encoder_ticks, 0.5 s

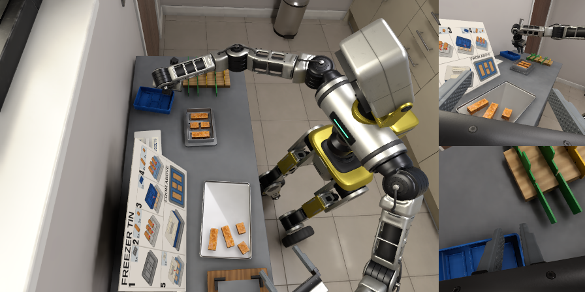R joints 75 47 -76 47 -127 102 120, 489 -544 67, -28 -45 -85, -85 53 0, 24. L joints 24 41 7 87 123 -90 111, 452 261 220, 16 -99 -7, -99 -15 -8, 110. Torso joints 427. Base. Camera 701 256 1028, -26 -42 -87, -91 40 8
2903,2584,1184,2586,602,3209,3409,24,2316,2513,2125,3043,3451,1020,3315,110,427,0,0,2048

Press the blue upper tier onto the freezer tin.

2913,2517,1181,2560,598,3228,3439,24,2316,2514,2125,3042,3451,1019,3315,110,427,0,0,2048
